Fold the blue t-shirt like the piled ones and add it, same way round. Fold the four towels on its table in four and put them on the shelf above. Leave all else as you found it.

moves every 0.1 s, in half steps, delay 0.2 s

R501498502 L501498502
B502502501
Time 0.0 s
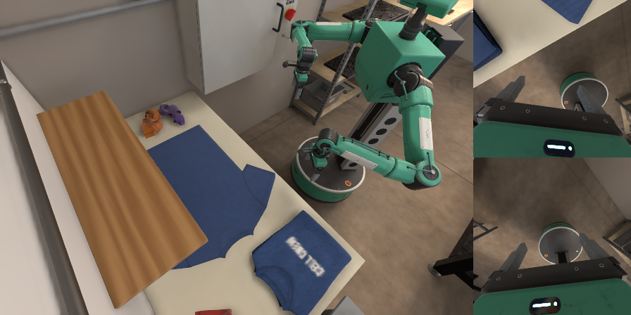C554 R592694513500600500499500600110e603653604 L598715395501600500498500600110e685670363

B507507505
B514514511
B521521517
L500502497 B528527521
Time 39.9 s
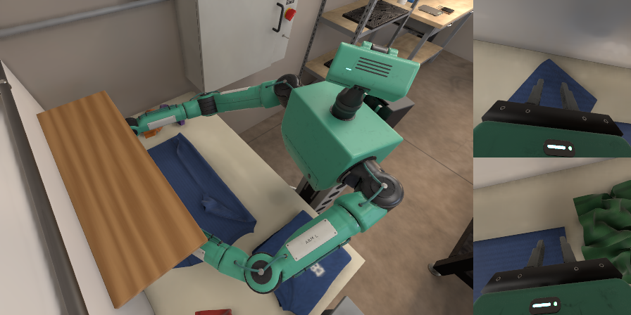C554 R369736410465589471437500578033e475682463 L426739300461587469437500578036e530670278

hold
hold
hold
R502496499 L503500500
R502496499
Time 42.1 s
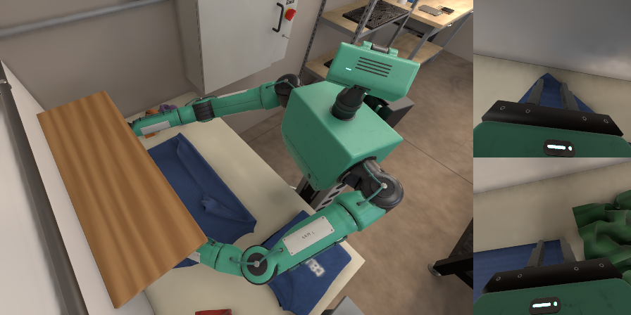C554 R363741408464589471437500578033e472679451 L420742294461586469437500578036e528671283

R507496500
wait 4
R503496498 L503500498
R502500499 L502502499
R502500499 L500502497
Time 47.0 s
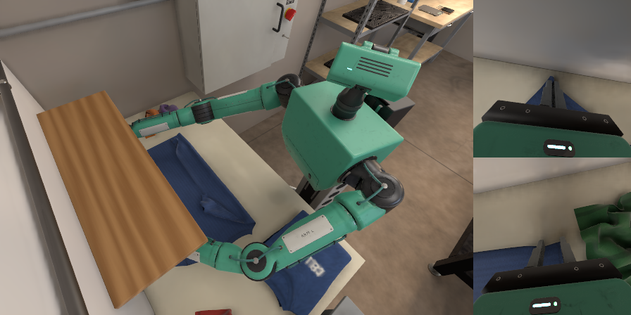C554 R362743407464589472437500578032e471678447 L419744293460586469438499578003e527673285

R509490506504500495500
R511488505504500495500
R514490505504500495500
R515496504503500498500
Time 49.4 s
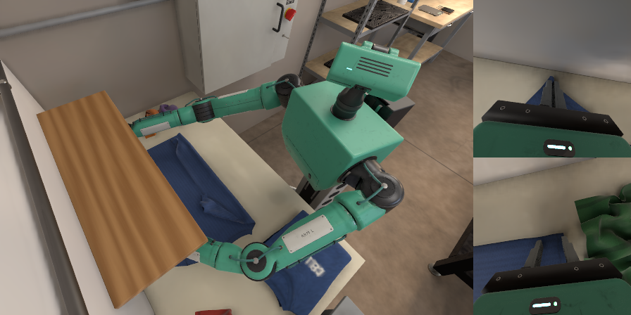C554 R365743409468591474438500578040e472679450 L419744293460586469438499578003e527673285

R506504498500500500494
R506504498
R506504498500500500495
R508504497
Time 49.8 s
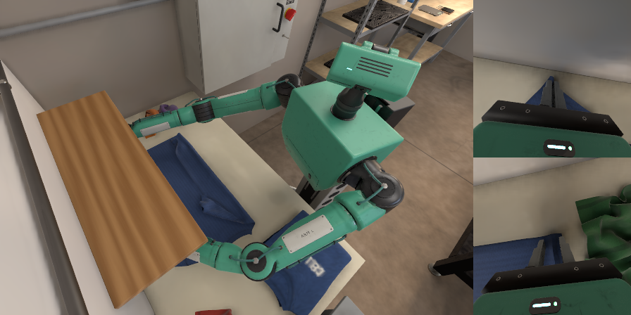C554 R365743408468591475438500578029e472679450 L419744293460586469438499578003e527673285

R508504497502500499494
hold
R506506498499500498495
R506506498
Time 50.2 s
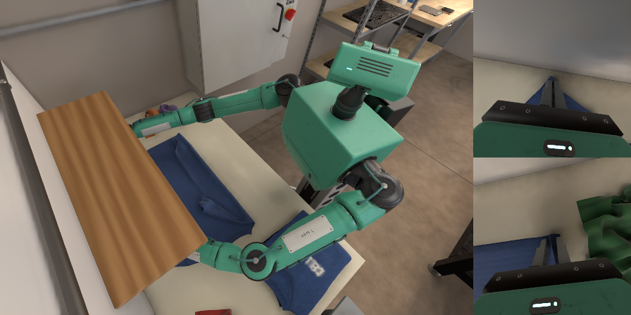C554 R366743408468591475438500578019e472679450 L419744293460586469438499578003e527673285

R506506498502500499495
R508506497
R506504495500500500496
R508504497
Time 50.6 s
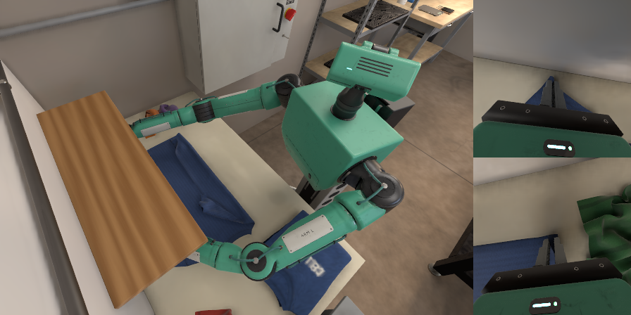C554 R366743407468591475438500578010e472680450 L419744293460586469438499578003e527673285

R506506498
R506506498
hold
R506504498
hold
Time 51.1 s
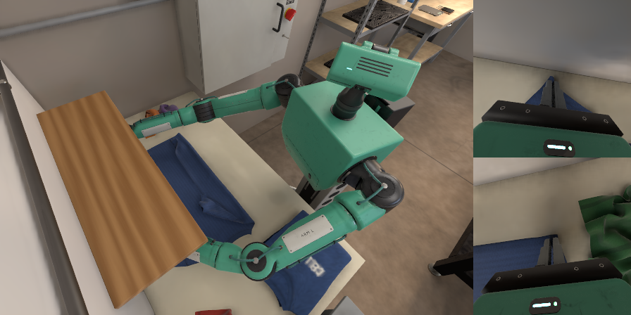C554 R366743407468591475438500578005e472680451 L419744293460586469438499578003e527673285

R505506496
hold
hold
R504506499
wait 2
R508494501497500502500 L515490507498500501500
R512484503493500507500 L524474517495500504500
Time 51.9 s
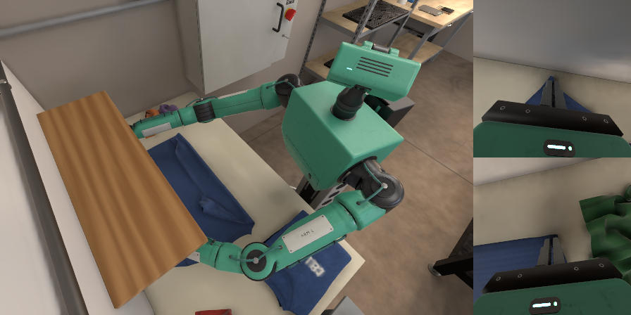C554 R367743407468591475438500578005e472680451 L419744293460586469438499578003e527673285

R513476508491500509500 L530464521493500507500
R514474509491500509500 L534462523493498507500
R516478508494500509500 L534466523493498507500
R515482507494500509500 L532470524493500507500
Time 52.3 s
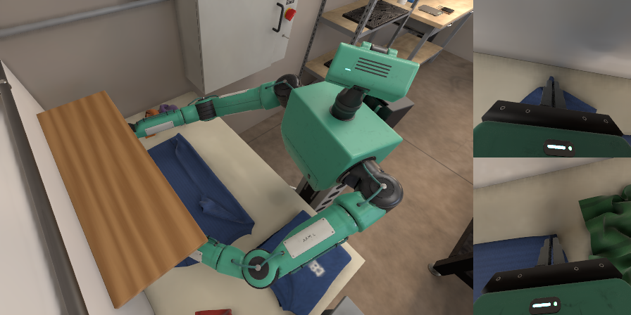C554 R368741407464589471438500578005e475683458 L422740296458584466438500578003e530671279

R513484508493500507500 L532474521493500507500e507490483
R513484508493500507500 L532474524494500509500
R513484508495500506500 L535474524494500509500
R515486507495500506500 L535476524493500507500
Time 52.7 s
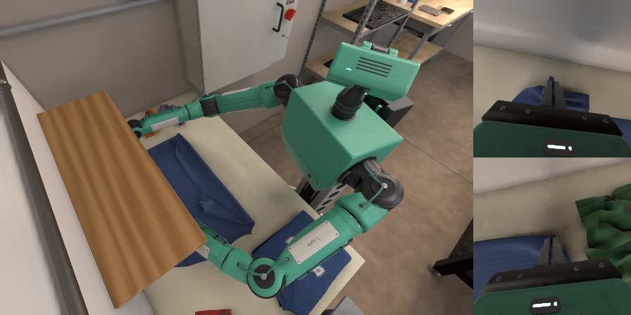C554 R370737409459585467438500578005e478686467 L429734302453580462437500578003e532670274

R514488509493500507500 L535476524491500509500
R514488509493500507500 L536476526493500507500
R516488508495500506500 L537478527495500506500e500494497
R516488508495500506500 L536478526496500505500
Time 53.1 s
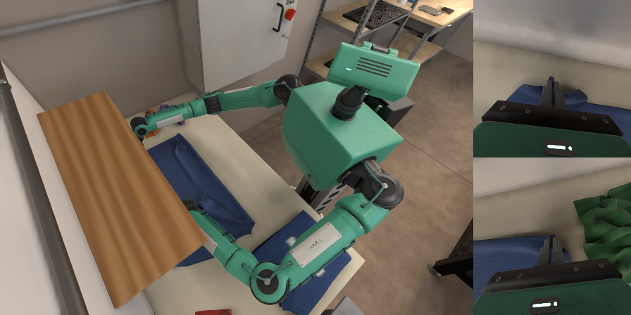C554 R373734412454581463438501578005e482688475 L437728308447573457438500578003e534669270

R517490510496500505500 L536478526
R518490512496498505500 L536478526498498501500
R517488510496498505500 L536478526498498501500
R517490510496500505500 L537478527
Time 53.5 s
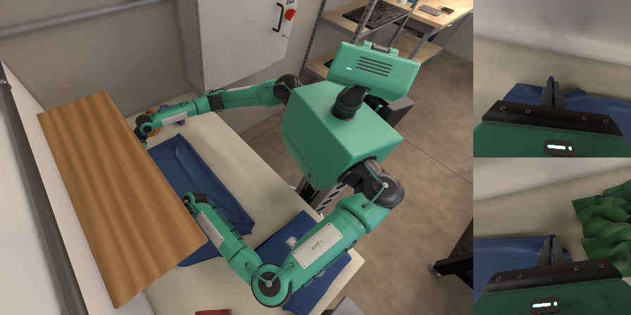C554 R376733414451578461438501578005e486689481 L444724314445571456438500578003e535668269

R517492510495500506500 L537480527498500501500e499494498
R518492512495500506500 L539482526e495494504
R518492512496500505500 L537484527498500501500e495498506
R517492510496500505500 L538486529e496502505
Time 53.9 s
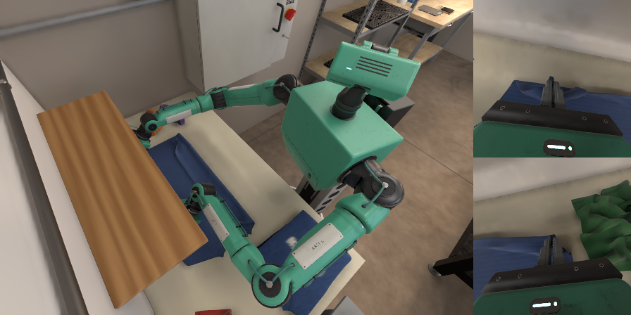C554 R379731416448574458438501578005e490689487 L451719320444570455437501578003e535667269

R518494512496500505500 L540490528498500501500e496504508
R520496510495500506500 L541494530e496504508
R518496512495500506500 L541498530
R515500511496500505500 L541502530
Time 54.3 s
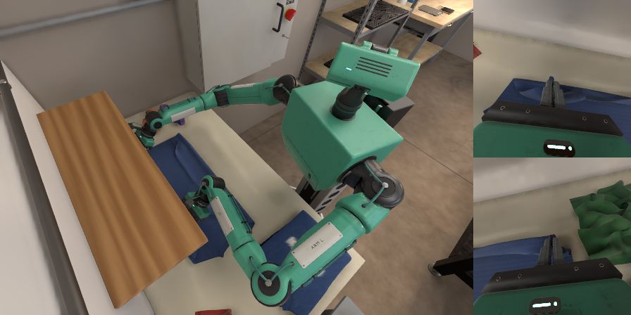C554 R382730419445571456438501578005e493690492 L459717326444569454437501578003e534667270

R516500508498500504500 L540508528
R516502508498500504500 L540510528
R514502509496500505500 L540512528
R516504508496500505500 L538514529e495514516
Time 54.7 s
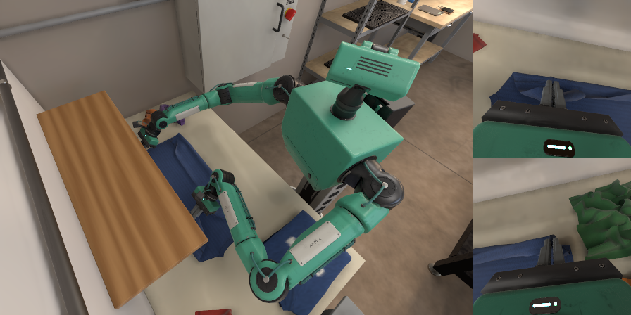C554 R385731421443568454438500578005e497690497 L467718333444569454437501578003e533670273

R516504508496500505500 L538516529e494514519
R514506509496500505500 L537516527e497518517
R514506509496500505500 L539518526e498522518
R516506508498500504500 L539518526e498522518
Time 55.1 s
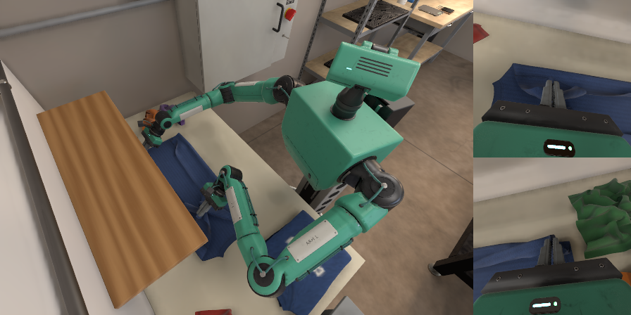C554 R388732423440564452438500578005e500690500 L475721339444569454437501578003e533674276

R515504507498500504500 L536520526e498522518
R513506508498500504500 L536522526e500522520
R513508508497500502500 L535522524e500522520
R514508509497500502500 L535524524502500499500e501524519
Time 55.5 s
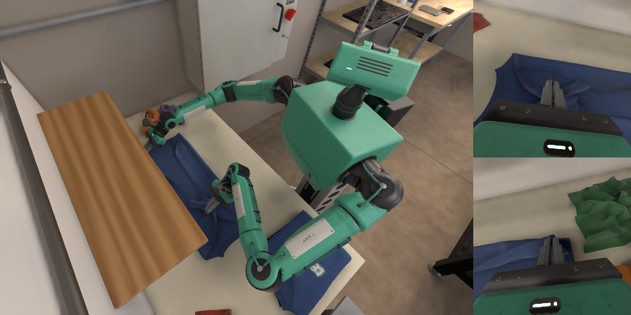C554 R391734425438561451438500578005e503691503 L483726345444569454437501578003e532679280

R513508508 L535528524e502526520
R513510508500500503500 L533530525e504526522
R514510505498500504500 L532530524e504526522
R511508505 L528528519502500499500e505524516
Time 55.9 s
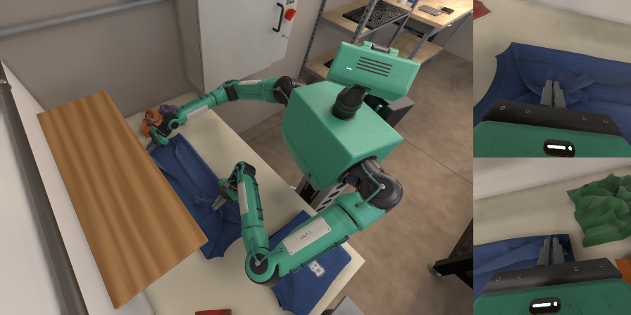C554 R393736427437560450438501578005e506691505 L490731351444570455437501578003e533684285

R507504503 L518518512e503514510
hold
hold
hold
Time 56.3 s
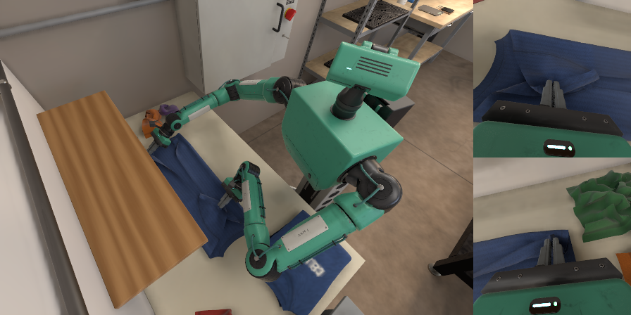C554 R394738428436558449438500578005e507691506 L494736354445570455437501578003e534687287

hold
hold
hold
R502498499
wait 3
R503496500498500501509 L504498499500500500511
hold
hold
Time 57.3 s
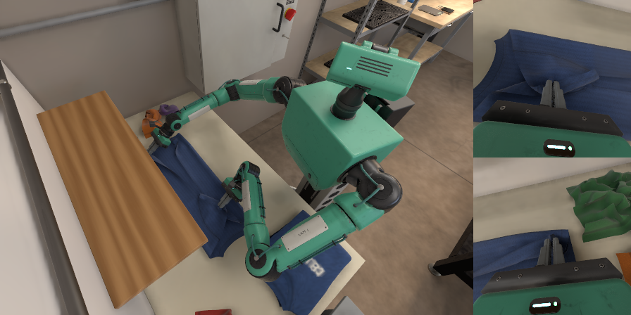C554 R394738428436558449438501578005e507691506 L494736354445570455438501578005e534687287

R503498498
hold
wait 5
R510500507506500495500 L509502506503500498500
R519504513510498490500 L518506512507500493500
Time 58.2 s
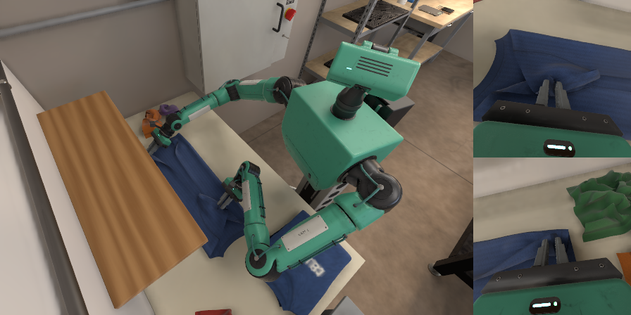C554 R394738428436558449438501578014e507691506 L494736354445570455438501578014e534687287

R524504517512498489500 L522504514510500490500
R524504517511500487500 L522502514510500490500
R524504517509500489500 L523500515509500489500
R524500517507500493500 L524500517507500490500
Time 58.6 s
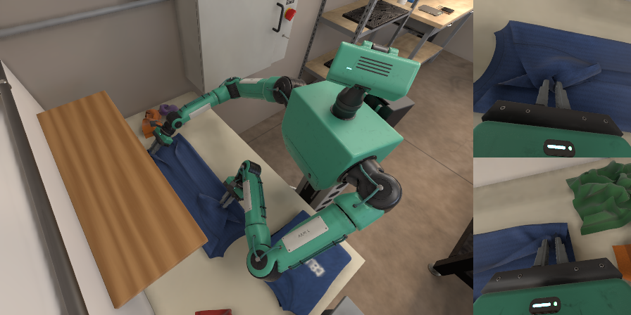C554 R398740432441566453438500578014e508688508 L498738357449576460438500578014e535690287

R524500517505500494500 L524500517507500490500
R526498518507500493500 L524498517509500489500e502506506
R524498517505500494500 L522496516510500490500e497496502
R523498515505500494500 L522498516509500491500e494492502
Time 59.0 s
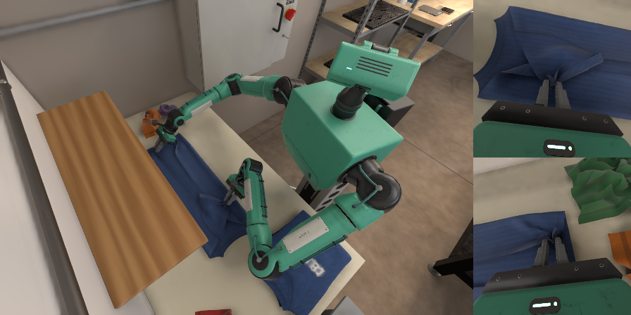C554 R403740436445572457438499578014e509685512 L503738361456583465437500578014e536692288

R524496517505500494500 L522498514507500490500e492492503
R524496517505500494504 L521496512507500490504e493490500
R524496517505500494500 L518494512507500490500e493488500
R525492514506500491504 L517492513509500491504e492486499
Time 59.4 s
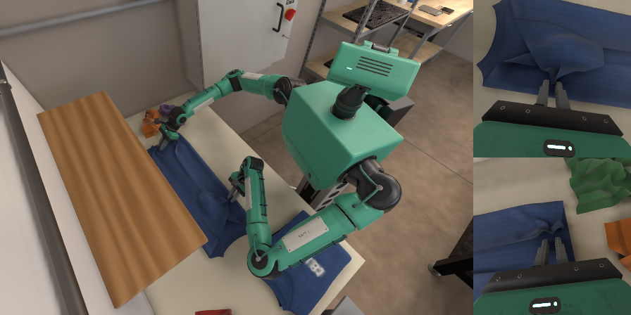C554 R407740439448575459438499578014e510682515 L506737364462587469438500578014e535691288

R522486514506500491500 L515490511509500491500e492484499
R521480512507500493503 L513486508507500493503e489480498
R519478509507500493500 L512484506505500494500e489480498
R517476507505500494503 L511484505505500494503e489480498
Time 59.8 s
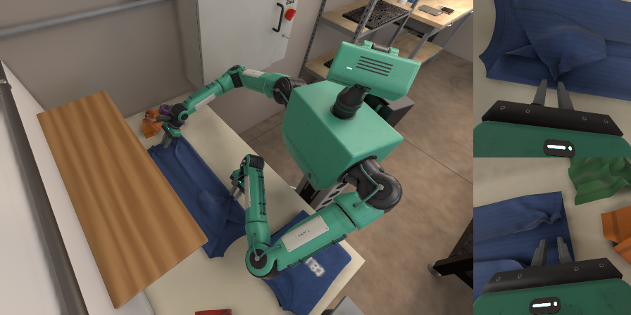C554 R412738443453581463438500578025e511676518 L510735367468591475437499578025e533687288

R515474504505498494500 L508482504504500495500e488476497
R512474503505498494500 L507482503504500495503e488474497
R511472502504500495500 L507480503504500495500e488474497
R511472502504500495505 L506480501504500495500e489474495
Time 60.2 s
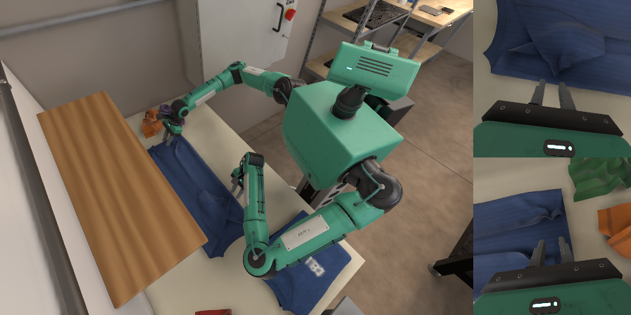C554 R415733444458584466437500578028e511672520 L511732368472593478438500578031e530682287

R511472502504500495500 L506480501504500495500e489474495
R510474500504500495500 L503482500504500495500e491474494
R506482498 L502488499e495484496
L502496499500500500503e498494497
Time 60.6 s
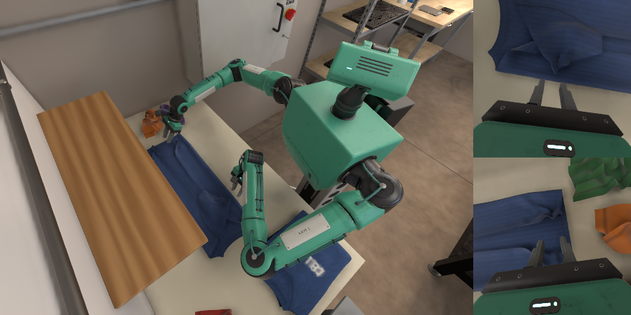C554 R417728445461587469437500578033e510670521 L512728368475595480438500578031e528677286

hold
R503498500
hold
hold
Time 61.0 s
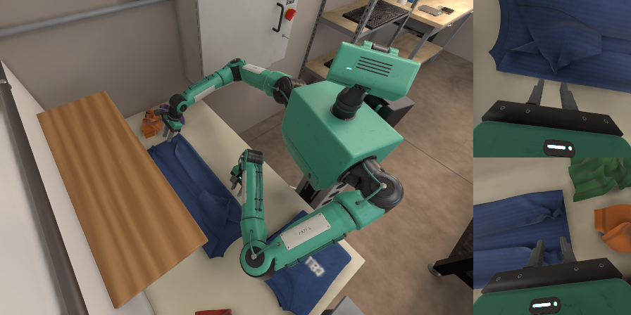C554 R417727445461587469437500578033e510669520 L512728368475595480438500578034e528676286

hold
R514498505509500491497
R527500513516500481495
R532502517518500477500
R532504517518500477500
